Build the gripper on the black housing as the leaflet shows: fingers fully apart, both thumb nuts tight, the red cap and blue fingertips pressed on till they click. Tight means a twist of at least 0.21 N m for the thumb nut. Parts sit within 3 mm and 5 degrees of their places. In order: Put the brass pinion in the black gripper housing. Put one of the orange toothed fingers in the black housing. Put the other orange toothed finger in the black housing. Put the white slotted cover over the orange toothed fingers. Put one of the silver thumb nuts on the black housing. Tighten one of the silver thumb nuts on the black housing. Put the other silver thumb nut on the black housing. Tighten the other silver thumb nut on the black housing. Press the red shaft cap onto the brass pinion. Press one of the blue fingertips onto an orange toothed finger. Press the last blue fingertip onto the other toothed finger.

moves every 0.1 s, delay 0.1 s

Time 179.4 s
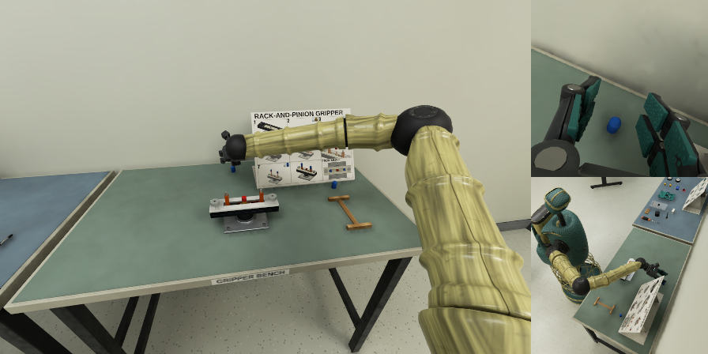C532 R463600454473552581595499532056e587541364 E486532

R500502500
hold
hold
R500505503500500500487
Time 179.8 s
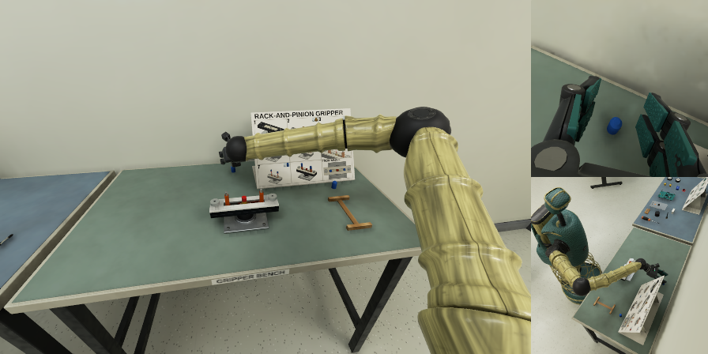C532 R463601454473552581595499532056e587542364 E486532

R501511507500500500475
R501520508
R501524507
R501520504
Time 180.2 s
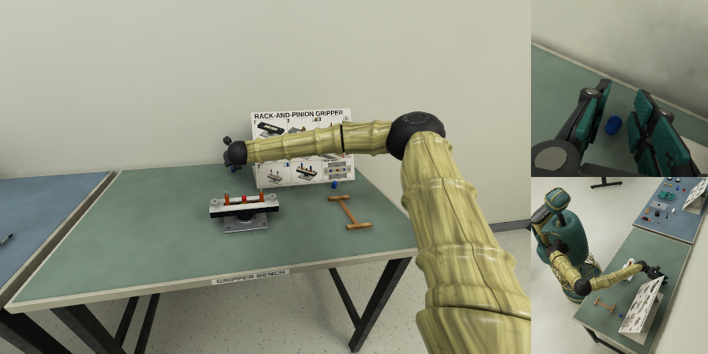C532 R463609457473552581595499532031e586546366 E486532

R500513501
hold
hold
R500500499
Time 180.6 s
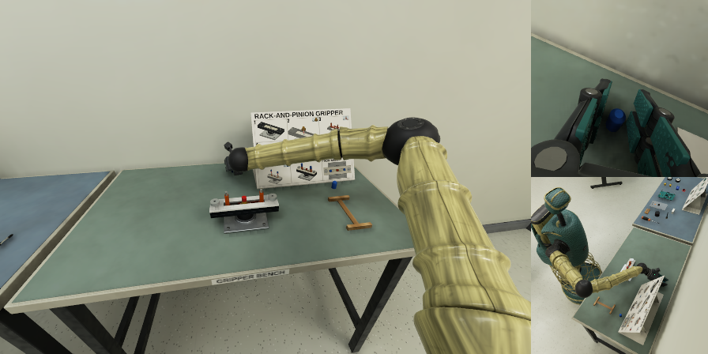C532 R464612458473552581595499532031e586548367 E486532

R500500499500500500468
hold
hold
hold
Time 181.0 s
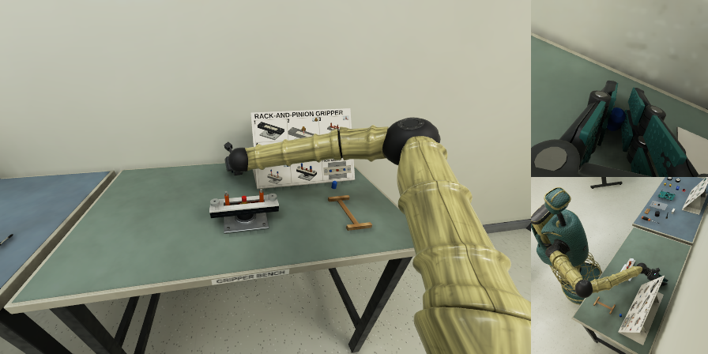C532 R464612458473552581595499532017e586548367 E486532

R500498500
R500495500
R500491500
R499486500
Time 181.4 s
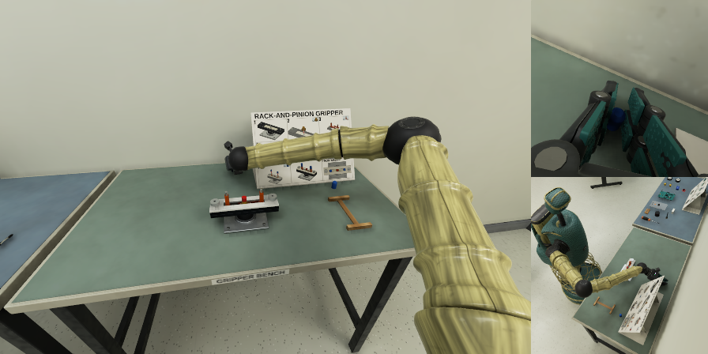C532 R464610458473552581595499532017e586547366 E486532

R499486500
R499490500
R500495500
R500498500
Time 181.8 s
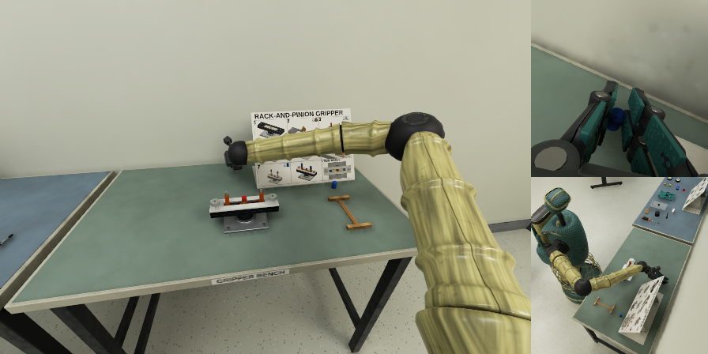C532 R464606458473552581595499532017e586545366 E486532

hold
hold
R500494499
R500488497
R501484486
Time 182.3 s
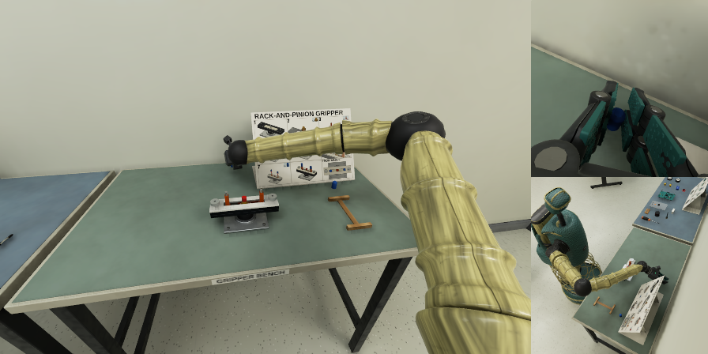C532 R464604457473552581595499532017e586543365 E486532

R502482473
R503483461
R504486454
R504487451e517491491
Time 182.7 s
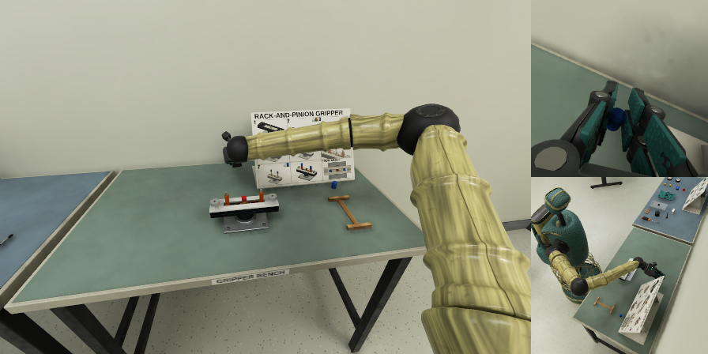C532 R465597444473552581595499532017e592538361 E486532

R504487451
R504486451
R504486451
R504486451
